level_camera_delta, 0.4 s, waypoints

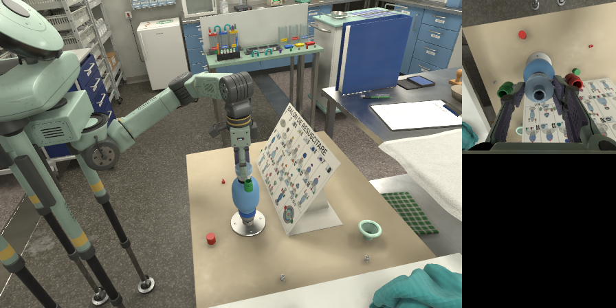R -15 517 686, -1 100 0, -2 0 100, 51. Base. Camera 767, -5 57 82, 100 10 0

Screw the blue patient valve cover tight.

R502500500500519499497 B501500500
